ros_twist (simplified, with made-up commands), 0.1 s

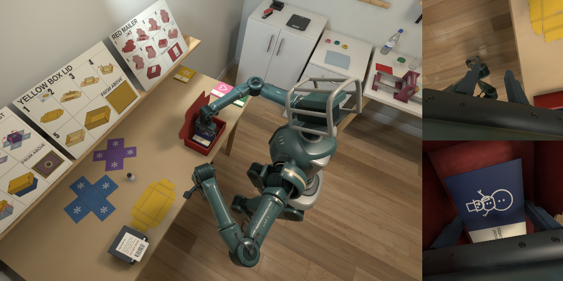R 516 9 824, 0 -1 -100, -100 0 0, 106. L 326 383 972, 0 1 -100, 86 -50 -1, 45. Base. Camera 168 716 1957, 22 -51 -83, -88 -48 6

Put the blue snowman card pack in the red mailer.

right_twist: {linear: {x: 0.005, y: 0.000, z: -0.017}, angular: {x: 0.00, y: 0.00, z: 0.00}}
right_gripper: {position: 0.102}
left_twist: {linear: {x: 0.000, y: 0.000, z: 0.000}, angular: {x: 0.00, y: 0.00, z: 0.00}}
left_gripper: {position: 0.045}
cmd_vel: {linear: {x: 0.000, y: 0.000}, angular: {z: 0.00}}
